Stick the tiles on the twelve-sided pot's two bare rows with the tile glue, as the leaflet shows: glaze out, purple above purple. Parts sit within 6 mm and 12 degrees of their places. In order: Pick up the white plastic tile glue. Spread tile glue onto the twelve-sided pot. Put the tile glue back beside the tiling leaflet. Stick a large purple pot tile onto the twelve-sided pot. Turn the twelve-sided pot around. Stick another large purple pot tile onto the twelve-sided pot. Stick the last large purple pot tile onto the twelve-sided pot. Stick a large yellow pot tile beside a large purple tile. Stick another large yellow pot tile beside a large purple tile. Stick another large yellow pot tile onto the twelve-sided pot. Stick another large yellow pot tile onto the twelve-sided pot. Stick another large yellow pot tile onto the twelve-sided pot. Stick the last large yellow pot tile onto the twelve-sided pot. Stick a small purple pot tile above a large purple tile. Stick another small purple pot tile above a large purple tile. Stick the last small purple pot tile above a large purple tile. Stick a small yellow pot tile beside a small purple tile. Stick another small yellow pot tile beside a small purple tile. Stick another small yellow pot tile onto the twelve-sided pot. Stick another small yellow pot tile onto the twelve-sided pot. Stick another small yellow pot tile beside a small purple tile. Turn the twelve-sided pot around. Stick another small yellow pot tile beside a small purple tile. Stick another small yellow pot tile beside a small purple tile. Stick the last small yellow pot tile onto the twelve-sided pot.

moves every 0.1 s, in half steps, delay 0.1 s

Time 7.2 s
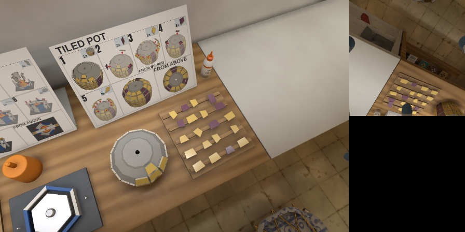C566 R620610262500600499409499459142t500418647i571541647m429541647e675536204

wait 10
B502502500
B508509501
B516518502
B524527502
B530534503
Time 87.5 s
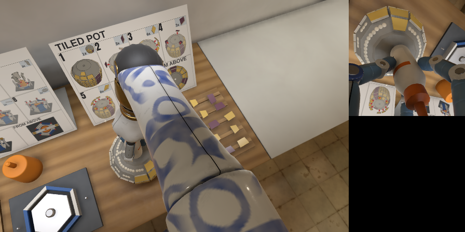C566 R482629285485597479410478463034t500475647i521513646m478512646e523547226

R500456500
R500460500t500510497i490493496m510494496
R502472501t500511496i488492495m512493495
R502486501t500512495i487491494m513493494
hold
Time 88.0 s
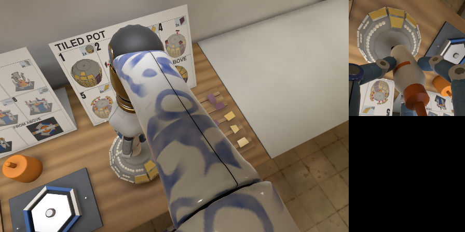C566 R482621284485597479410478463033t500475647i521513646m479512646e524545225

hold
hold
B500495500
B500486500
B500476500
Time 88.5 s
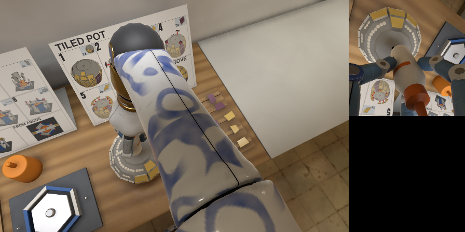C566 R483620285485597479410478463033t500476646i521513646m479512646e525545225

B499466500
R500498500 B499458500
B499452499
B499447499
B499444500
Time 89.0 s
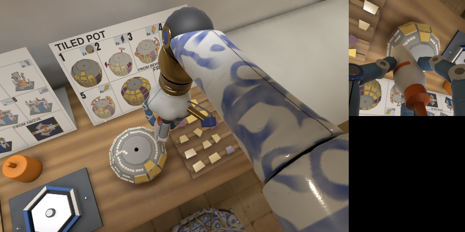C566 R503620294485597479410478463033t500476646i521513646m479512646e542545233

B499443500
B499444499
B499447499
B499452500
B499458500
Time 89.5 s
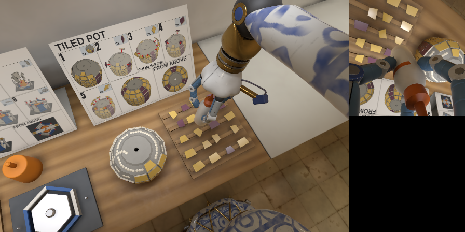C566 R530620307485597479410478463033t500476646i521513646m479512646e569545246

B499466500
B500476500
B500487500
hold
hold
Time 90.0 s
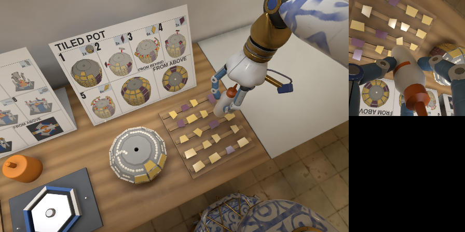C566 R542620313485597479410478463033t500476646i521513646m479512646e583545253

hold
Rm512491494
hold
hold
R501498510501512498500
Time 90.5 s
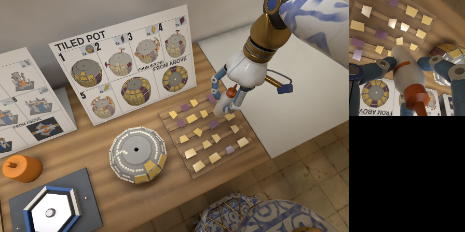C566 R541620313485597479410478463033t500475646i521513646m479512646e583545253

R502498522501526494500
R499500538503544490500
R498500552506560490500
R500498562506572490500
R500498564506578490500
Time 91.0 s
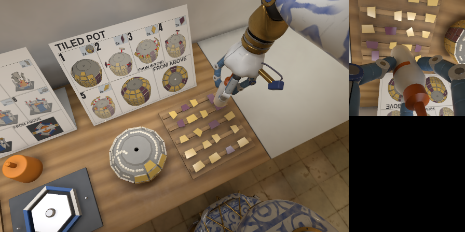C566 R541620321485598486402484492033t500475646i521513646m479512646e581547255

R499498566507580492500
R499498566509580496500
R501498567510580499500
R499498566509580500500
R498498568508580502500
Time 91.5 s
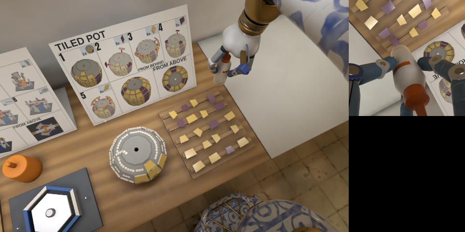C566 R542620339487599501421489560033t500475646i521513646m479512646e575553262

R498500568509580505500
R499500566509580508500i488491495m513493495
R499500566510578510500
R499508566510570510500
R499522566510558510500
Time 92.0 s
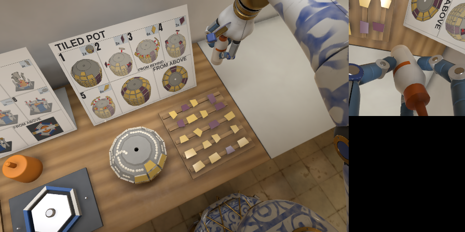C566 R542620360489598517489481598033t500475646i521512646m479512646e570562269

R500546564507540508500
R499566559504522505500
R501580547
R498582531
R500582516i487491494m512491494e487526511
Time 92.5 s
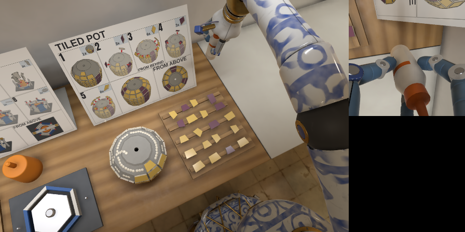C566 R542636375491597523516478596033t500475646i522512646m479512646e568575280

R501582507e484518500
R500576500
R500568500
R500552500
R501534498
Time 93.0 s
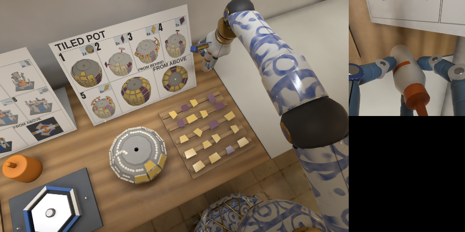C566 R542656376491597524516478596033t500475646i521512646m479512646e565582283

R501514498
hold
R500500500
hold
hold
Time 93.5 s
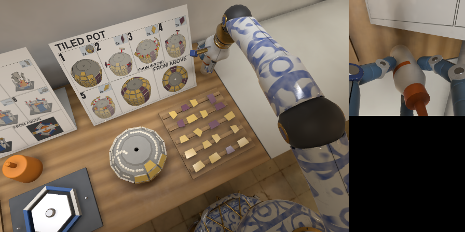C566 R542659376491597524516478596033t500475646i521512646m479512646e564583283

R500504500
R500510500499500497500
R499520502500500496500
R499524502500500496500
R502518501500500496500
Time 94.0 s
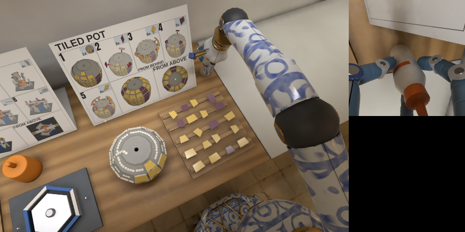C566 R542663376493597524515478596033t500475646i521512646m479512646e564584284

R502512501
hold
hold
R500500500
hold
hold
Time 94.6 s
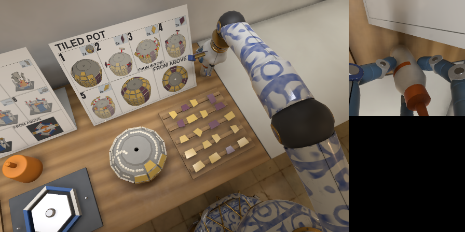C566 R542665376494597524515477596033t500476646i521513646m479512646e563586284

hold
R500498500
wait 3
Rt500511496i488492495m511492494
R500500500t500505499i494496498m506496498
Rt500499500i500500501m500500501
Ri501500500m499501500
Rt500499500i501501500m499501500
Rt500498499i502501499m498501499
Rt500497500i503501500m497501500
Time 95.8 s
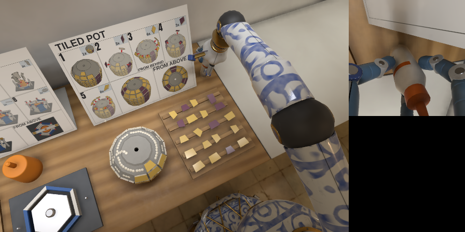C566 R542664377494597524515477596037t500474647i523513647m477513647e563586284

Rt500496500i503501500m497501500
Rt500498500i502501500m498501500
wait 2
Ri501501500
Rt500499500
hold
Rm499501500
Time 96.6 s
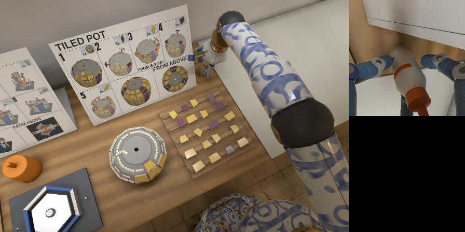C566 R542665377494597524515477596044t500470646i526515647m474515646e563586284

Rt500499500
R500498500t500494500i505503500m494504500
R503494499t500493500i506503500m494504500
R503484499
R500470500
R500454500499500502500
R501442498
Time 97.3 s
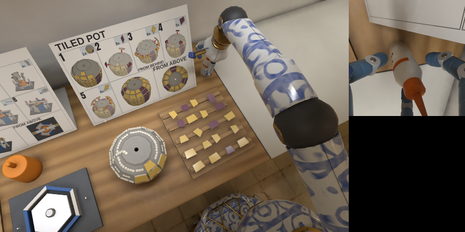C566 R542660376494597524515477596059t500462646i532519647m468519647e563585284

R501434498501500503500
R500430500501500503500
R500432491496500503500
R501442478491500500500
R498460455482500495500
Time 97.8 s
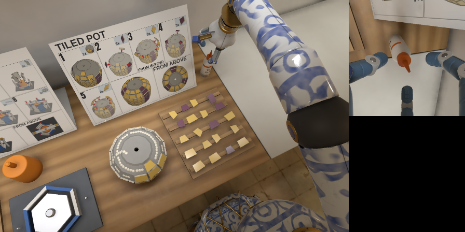C566 R542642375492597522515479597059t500462646i532519647m468519647e566579282

R496480429474500490500
R496496426470500488500
R497502441475500491500
R499504465483502493500
R501502482
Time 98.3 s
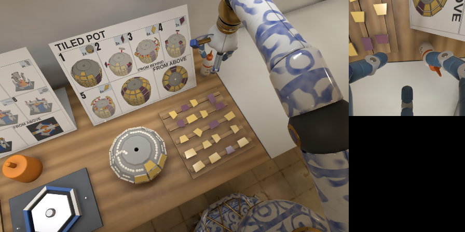C566 R541639360498600504514497599059t500462646i533519647m468519647e565577280

hold
hold
hold
Rt500497501i503502501m497501501
Rt500485504i513507503m487507503
Rt500471504i526515503m474515503
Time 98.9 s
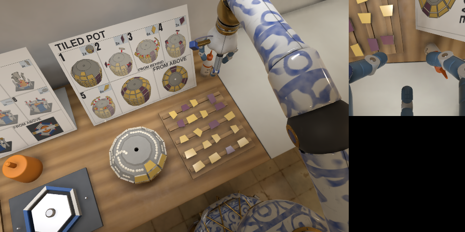C566 R541639358500600500515500599062t500461647i534519647m466520647e565577280

Rt500465500i533519499m467519499
Rt500470497i527516497m473516497
hold
Rt500492498
Rm498501499
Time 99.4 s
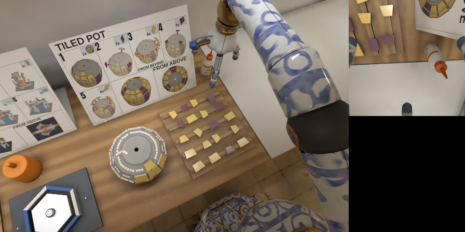C566 R541639358500600500515500599142t500419647i570540647m430541647e565577280

Rt500500499
R500502500500498500500t500509500i495497500m505497500
R501504498500496500500t500512500i490494500m510494500
R503508495500494500500t500511500m510494500
R506512490500492500500t500508499i492495499m509494499
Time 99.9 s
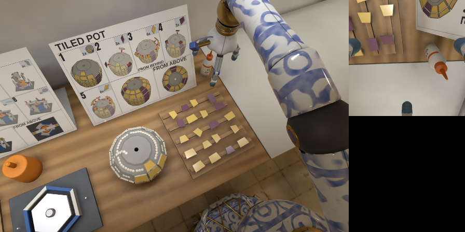C566 R541640358500600500513500599130t500428647i563537648m437537647e565577280

R507516488500490500500t500506499i492495499m509494499
R510520487500488500500t500505500i491495500m510494500
R511524485500484500500t500505500i490495500m511494500
R513528482500482500500t500506500i490494500m511494500
R513532477500480500500t500507500i490494500m511494500
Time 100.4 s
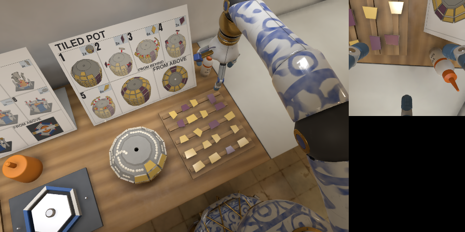C566 R543644354500600500503500600105t500436647i552530647m449529647e564573276

R515536477498476499500t500508500i490494500m511494498
R516538475498476499500t500508500i490494497m511494494
R516538475500476500500t500509500i490494493m510494490
R516538475500476500500t500509500i490494489m511493488
R516538475500476500500t500510498i489494489m509495492e499490490
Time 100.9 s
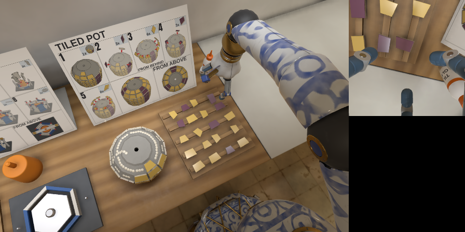C566 R547654348500600500482500598072t500448647i536521644m467519641e565567272

R515536477498478499500t500511493i492495492m504498496
R514532478498480499500t500512489i497498496m503499499
R514530480500482500500t500512488i498499498m501499499
R510526483500482500500t500509494i498499499m502499499
R508522486500486500500t500502502i494497498m505497497
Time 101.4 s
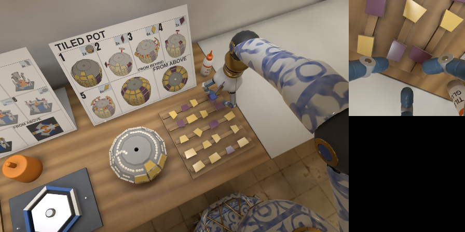C566 R551665341500600500461500592045t500468635i526515633m475515633e566565270

R509518489500490500500t500495504i499500500m501500500
R508512491500492500500t500499499m499500501
R503508495500494500500t500503495m498501501
R502504497t500502497i499500500m500499500
R501502498t500503498i495497498m505497497
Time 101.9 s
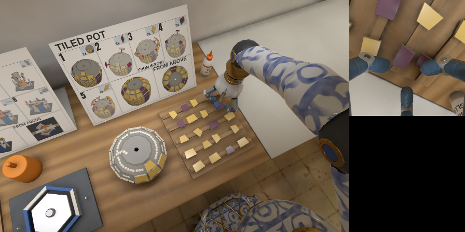C566 R553669339500600500453500588042t500469634i524514632m476514633e567564270

Rt500499500i501500500m499500500
Rt500502498i498498499m502499499
Rt500502499i503502501m497502501
R500504500
R500512500
R501524498m499501501
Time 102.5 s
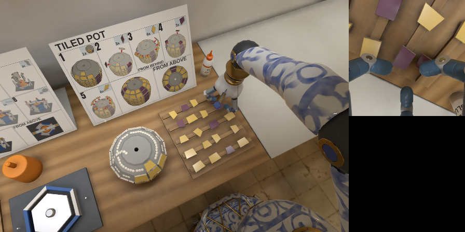C566 R553669339500600500453500588039t500471632i523514632m477513632e567564270

R499534497
R499534497500502500500
R500526500
R500514500
R500506500
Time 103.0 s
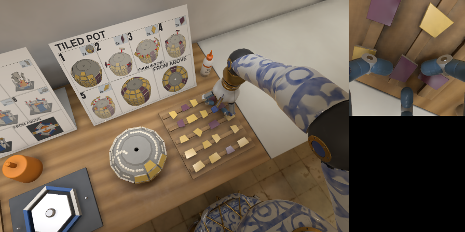C566 R553676338500600500454500589041t500472632i524514632m475514633e566568273

hold
hold
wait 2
R502500501t500504500i498498500m503498500
R502502501t500505500i496497500m504497500
Rm504497500
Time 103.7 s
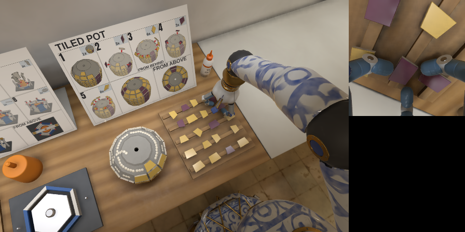C566 R553677339500600500454500589038t500474632i524514632m476514633e565568273

Rt500503500i496498500m504497500
Rt500503500i496498500m505498500
Rt500498500i499500500m501500499
Rt500500499i497498498m503498498
Rt500501498i496497497m505497497
R500498500
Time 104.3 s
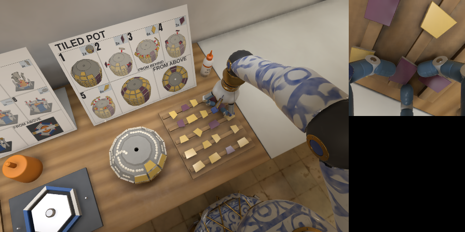C566 R553678339500600500454500589031t500476632i520512632m481511632e565568273

R500490500t500503499i495497498
R498476499499500502500t500504499m505497498
R492454491498490508500i494497497m506497497
R484434480497478517500t500505498i493497497
R471416465497464530500i493496496m507496496
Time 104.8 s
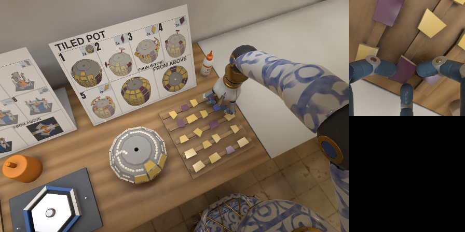C566 R552672338498600500452499588030t500476632i520511632m481511633e567565271

R458410453496450544500
R446418442501442551500
R435436431506440554500e558460471
R425462421512442557500
R416486414515444559500
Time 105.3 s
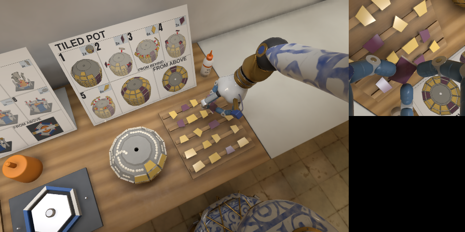C566 R536650322458590492422468554030t500476633i520511632m481511633e584551263

R413500410521448560500
R411504409526452560500
R414508413530456561500
R422512419530464556500e516526541
R440512439526476544500e506528538
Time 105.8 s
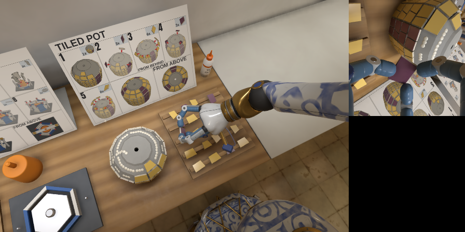C566 R514649301426565484433426511030t500476633i520511632m481511633e593550264

R461510460517484530500
R481504480509492517500
R495502493
R499500497
hold
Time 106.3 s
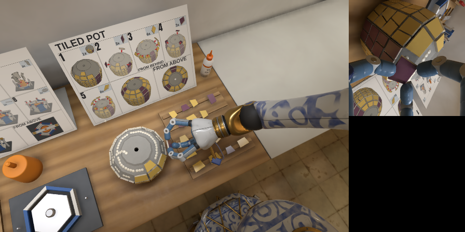C566 R505651291415549482452413491030t500476633i520511632m481511633e594555270

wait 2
R494502499
R485504498502498501500
R479506497504498500500
R480508495504500500500
R484506496
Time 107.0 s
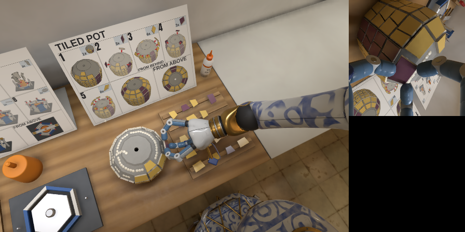C566 R502652291415549482453413490030t500476633i520511632m481511633e592556271

R492504498
R496502500
hold
hold
R500500500
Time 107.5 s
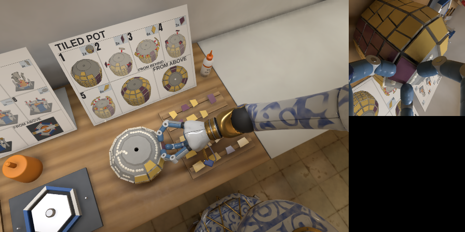C566 R500653290415549482452413489030t500476632i520511632m481511633e591557272

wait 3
Rt500503498i496497498m504497497
Rt500501500i499500500m501499500
Rt500499500i501500500m499500500
Rt500498500i502501500m498501500
Rt500497500
Ri502501500m498501500
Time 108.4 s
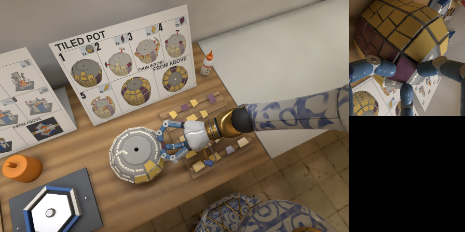C566 R500653290414549482452413489031t500475632i520512633m481511633e591556272

Rt500498500
Rm499501500
Rt500499501
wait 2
R506496501t500495500i504502500m496502500
R512488502499500497500t500490504i509505504m491505504
R515470502498502487500t500489507i510506507m489506507
